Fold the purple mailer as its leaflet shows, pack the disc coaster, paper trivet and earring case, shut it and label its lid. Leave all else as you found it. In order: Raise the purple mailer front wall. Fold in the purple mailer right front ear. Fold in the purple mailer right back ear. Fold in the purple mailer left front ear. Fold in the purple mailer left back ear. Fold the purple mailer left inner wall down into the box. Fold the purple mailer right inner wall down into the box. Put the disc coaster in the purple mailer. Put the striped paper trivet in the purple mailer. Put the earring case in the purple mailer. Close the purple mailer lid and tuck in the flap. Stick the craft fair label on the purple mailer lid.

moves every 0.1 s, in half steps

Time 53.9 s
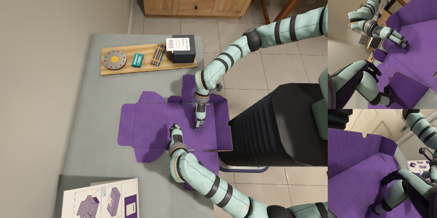C571 R537679303490599499497499400061t512503605i517573606m504580605e592636375 L507667280473595513494511401023t516484589i513435592m505464562e577627213

L502524538t500503501
L501528533t499503501
L501530526t498502501
L501530519
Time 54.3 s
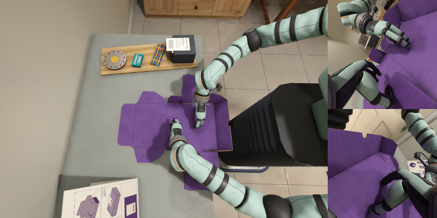C571 R537679303489599499497499400061t512503605i517573606m504580605e592636375 L508673286473595513494512401025t515487590i513435592m505464562e577629220

L500528514t498501500
L500524510
L499514506
hold
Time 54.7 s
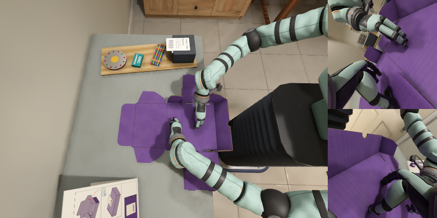C571 R537679303489599499497499400061t512503605i517573606m504580605e592636375 L508678289473595513494512401026t513488590i513435592m505464562e577630223

hold
Lt500499500
hold
L500488493t501499500
L499468484
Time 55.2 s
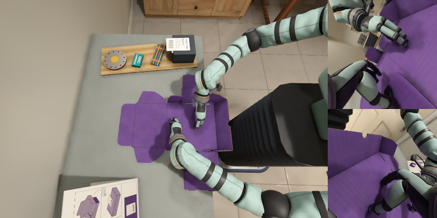C571 R537679303489599499497499400061t512503605i517573606m504580605e592636375 L508676287473595513494512401025t514487590i513435592m505464562e577630222

L501454473
L505450465t501500500
L510450452t500500501
L514448439t499500500
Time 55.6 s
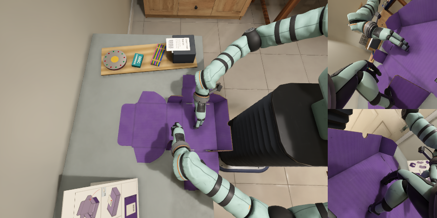C571 R537679303490599499497499400061t512503605i517573606m504580605e592636375 L509667280472595513494512401025t514487591i513435592m505464562e578628213

L521454432
L527464427
L532476424
L537488420
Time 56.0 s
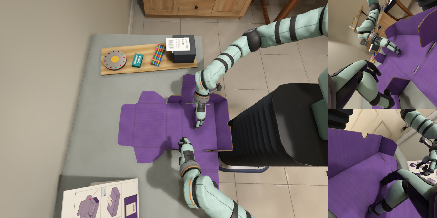C571 R537679303489599499497499400061t512503605i517573606m504580605e592636375 L516658262472595513494512401025t513487590i513435592m505464562e584626197

L540494421
L542496420
L533498438
L514498471
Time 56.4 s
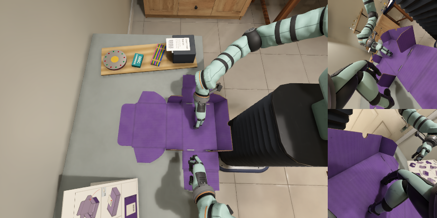C571 R537679303489599499497499400061t511503605i517573606m504580605e592636376 L524657247472595513494512401025t513487590i513435592m505464562e594625184

hold
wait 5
L498498501
hold
hold
